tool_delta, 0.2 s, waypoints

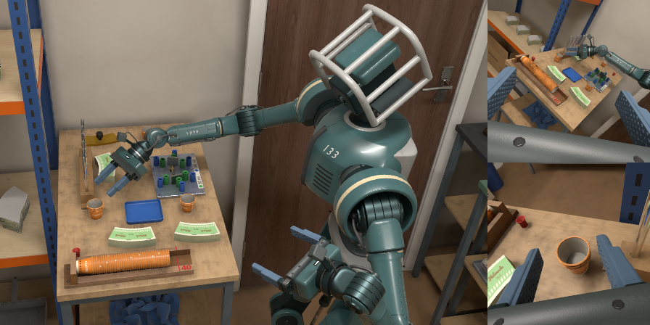R -326 1185 1451, -66 48 -58, -66 0 75, 60. L 132 892 919, -70 20 69, 66 -20 73, 110. Base. Camera 1287, 4 59 80, 100 -7 0

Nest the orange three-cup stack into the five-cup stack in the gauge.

R493500514500500500500 B500500500
